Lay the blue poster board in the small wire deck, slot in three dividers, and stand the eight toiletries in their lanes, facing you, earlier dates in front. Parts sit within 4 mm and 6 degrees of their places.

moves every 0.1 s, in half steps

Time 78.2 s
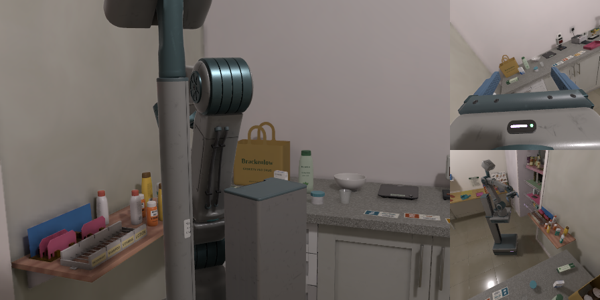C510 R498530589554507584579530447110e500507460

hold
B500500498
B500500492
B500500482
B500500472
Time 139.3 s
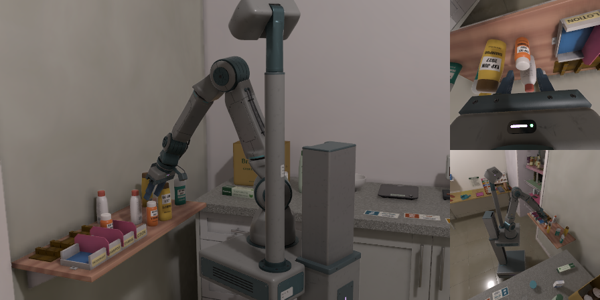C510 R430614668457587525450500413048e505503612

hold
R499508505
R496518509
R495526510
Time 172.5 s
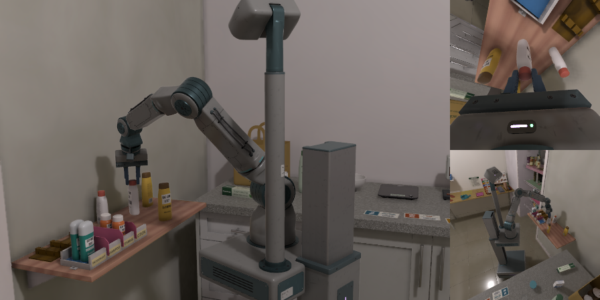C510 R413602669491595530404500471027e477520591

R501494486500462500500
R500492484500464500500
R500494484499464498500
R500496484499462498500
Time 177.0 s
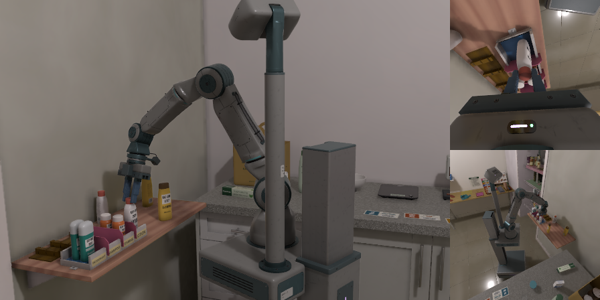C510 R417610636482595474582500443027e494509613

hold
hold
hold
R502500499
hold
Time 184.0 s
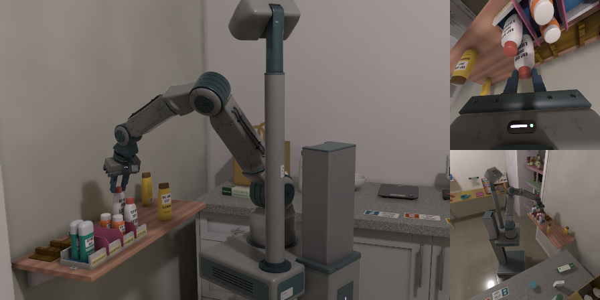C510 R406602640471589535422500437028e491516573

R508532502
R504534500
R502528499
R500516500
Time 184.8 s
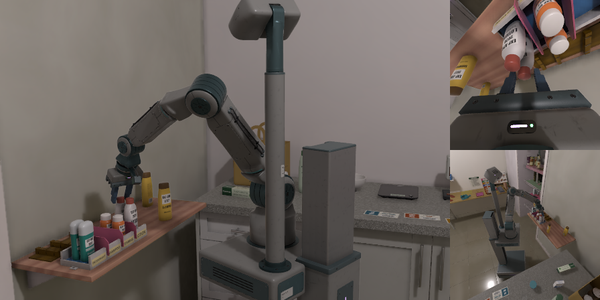C510 R407610641471589535423500436038e488517574

hold
hold
Re508488521
R500502500e513476541
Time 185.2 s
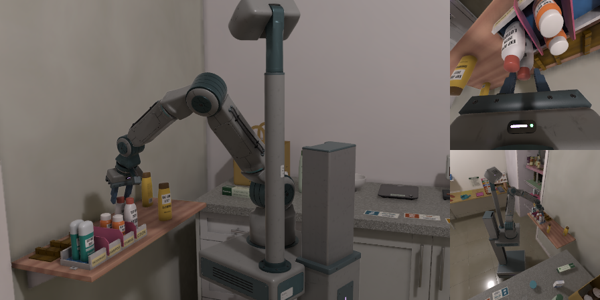C510 R407610640471589535423500436038e489517575

Re515474549
Re514478547
Re513480546
Re512482544
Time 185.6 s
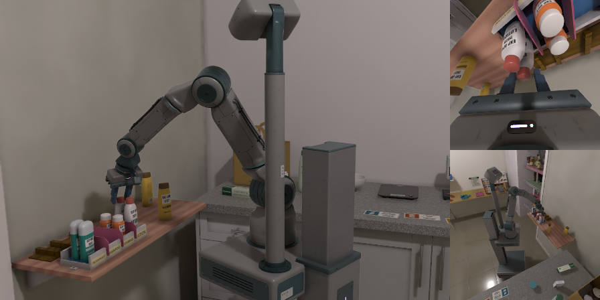C510 R407610641471589535423500437038e492512586

Re511484542
R500500500500498500500e510486543
Re509488539
hold
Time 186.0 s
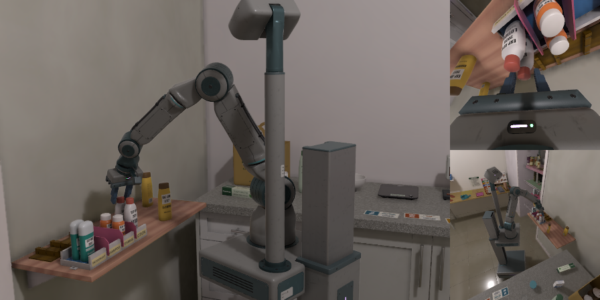C510 R407610641471589535423500436038e494509594

hold
hold
R503486498
R505468497
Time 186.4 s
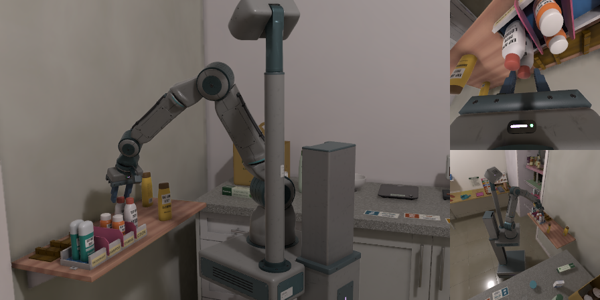C510 R408608640471589535423500436038e495508595

R508452502500502500500
R510444513499506498500
R511448538497514499500
R509456562496522498506
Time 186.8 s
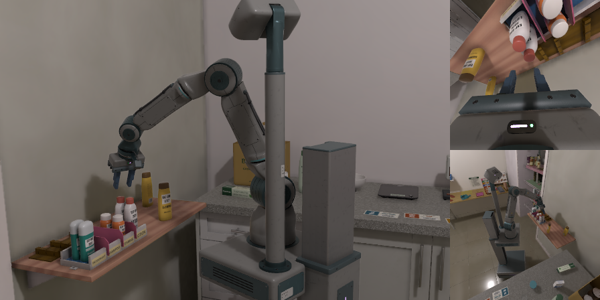C510 R410597646474590536419500442038e500505597

R507470582498530497500
R506484592498534497500
R507494596498536497500
R508498598501538497500
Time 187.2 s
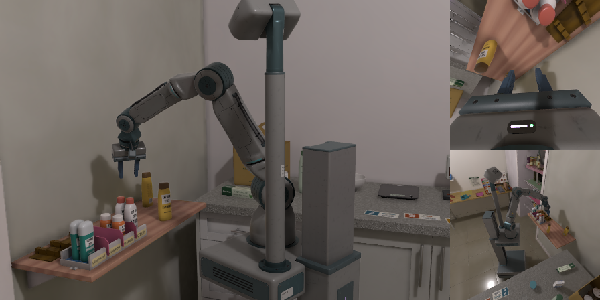C510 R411594666486591539406501465044e493508601

R507504596502538499500
R506508595503538498500
R505510597503538498500
R501510595504536500500
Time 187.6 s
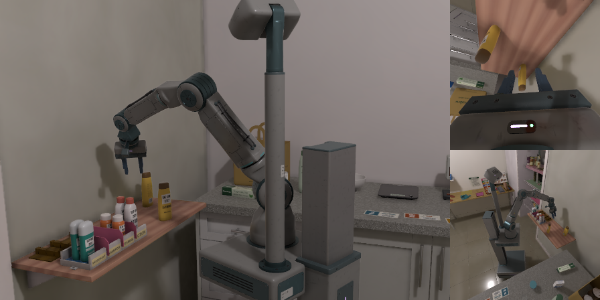C510 R412596687500590543400503493044e480516607

R501510595507536500500
R504508596509536499500
R502508597510536501500
R501508595512536500500
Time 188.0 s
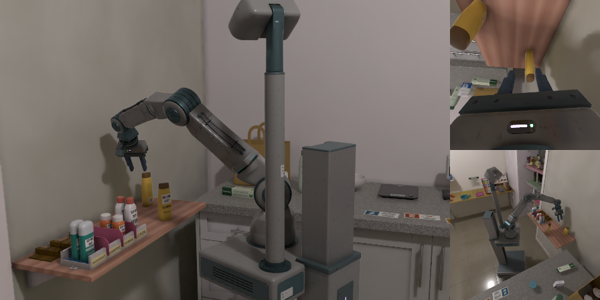C510 R413598708512588547402503521044e468528617

R501508595512534500500
R502508592512530500500
R501508583510522501500
R501506567505512501500
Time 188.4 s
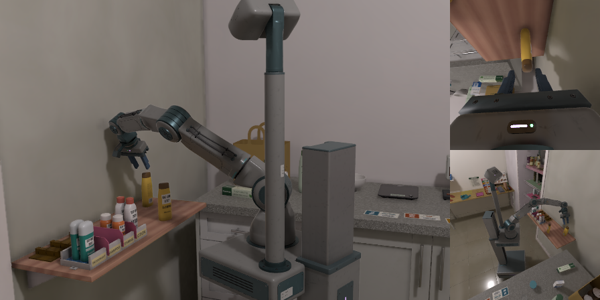C510 R413600727522584549408501540044e460543631

R500504547503506501500
R500502531
R500502516
R500500504501500502500
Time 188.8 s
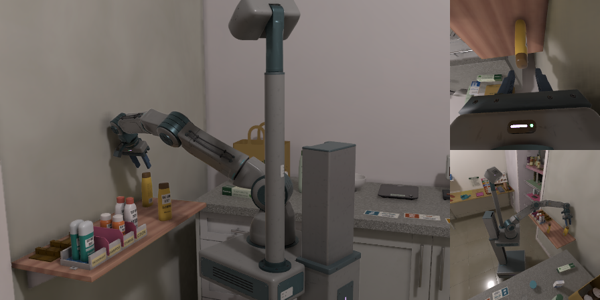C510 R413601733523584549409501542044e459548639

R500498500
hold
hold
hold
R503510498
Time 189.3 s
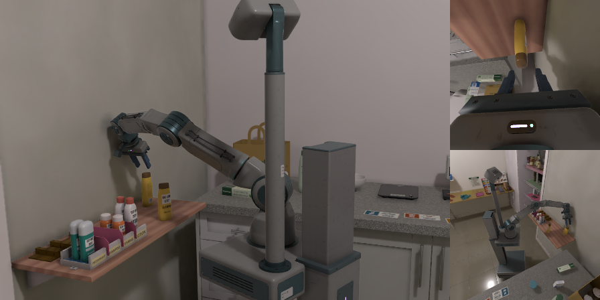C510 R413601733523584549409500542044e459548639

R509524495
R510536501
R509540507
R507536508
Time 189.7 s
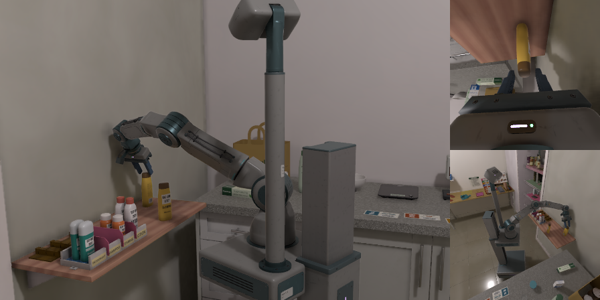C510 R415609733523584549409500542044e459548637

R503524505
R501512502
hold
hold
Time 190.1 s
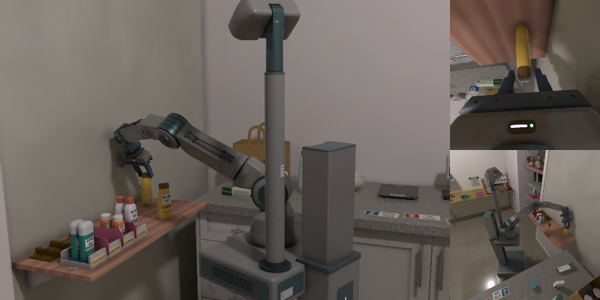C510 R415611734523584549409500542044e458549638

R500500500500500500477
hold
hold
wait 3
R502484499
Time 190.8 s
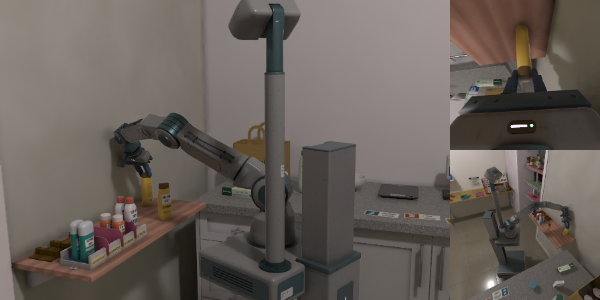C510 R415611734523584550409500542029e458549638

R500466496500498500500
R493444481500492500500
R486434464500484500500
R481442453502474499500
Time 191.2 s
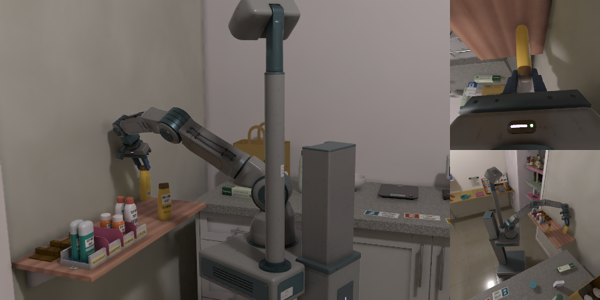C510 R414601730519584551407500536029e461543634

R478456448500468500500
R476470449499464498500
R478480452499462498500
R479484454500462500500
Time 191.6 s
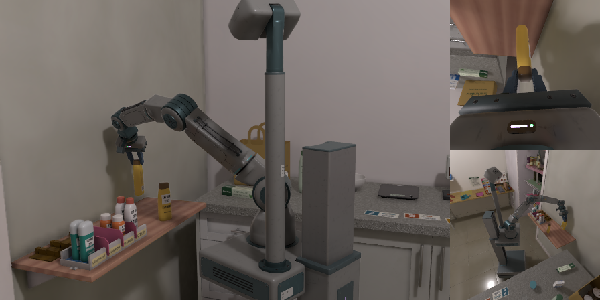C510 R409593719506584554401500510029e466532624

R481486453500462500500
R481486453499462498500
R480488451497462499500
R480488451498462501500
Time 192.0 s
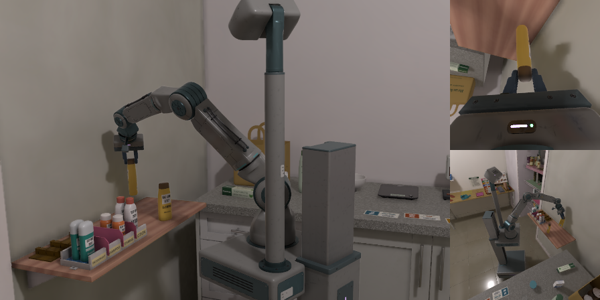C510 R404590708490584553402501481029e474523618

R480490451500460500500
R481490449500460500500
R482490450500462500500
R482490450499462498500
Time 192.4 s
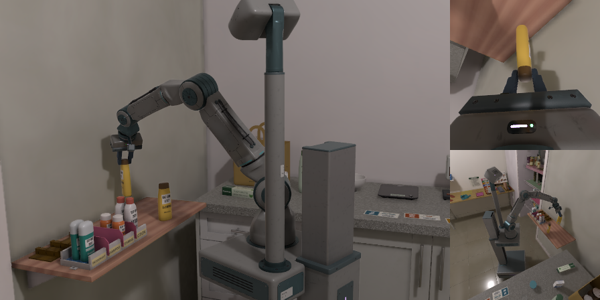C510 R400588697474584549412500453029e482516616

R482490450499462498500
R481490449500462500500
R482490448498462501500
R484492446498462501500
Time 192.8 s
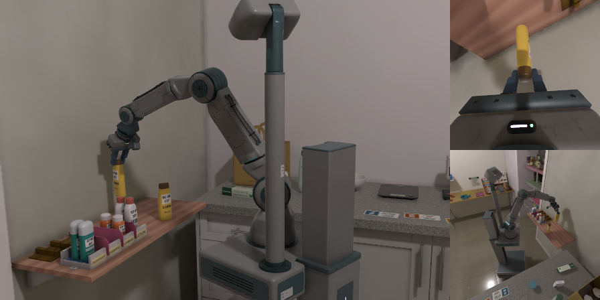C510 R395586686462584539429500429029e489511617

R485492448500462500500
R484492446500462500500
R484492446499462498500
R484494446499462498500
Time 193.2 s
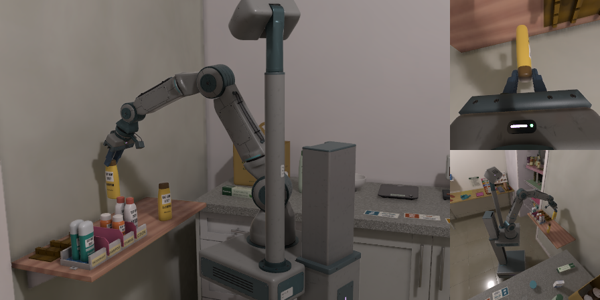C510 R392584674452584526452500412029e495509619

R484494446500462500500
R487492447500460500500
R489492446500460500500
R489494446500462500500
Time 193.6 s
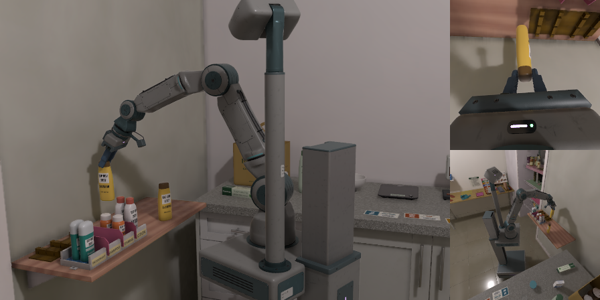C510 R389583663447584511480500402029e498508622

R488496444500462500500
R489494443499462498500
R490494445499462498500
R492496444500462500500
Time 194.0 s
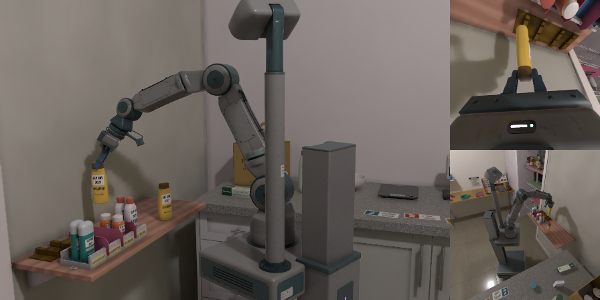C510 R386582650446584495509500400029e498508624

R493498446498462501500
R493496446498462501500
R493498446500462500500e488508503
R497500444500460500500
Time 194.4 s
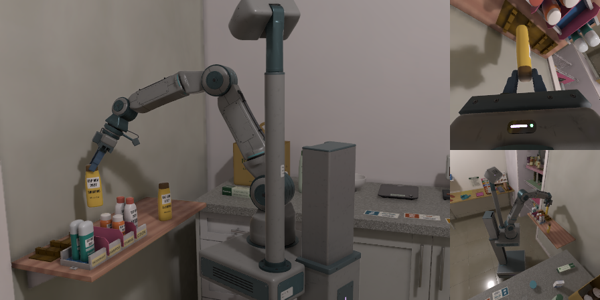C510 R385581638449584480537500407029e497509626

R496500442499460498500
R499500447499462498500
R500502446500462500500
R502506445500462500500
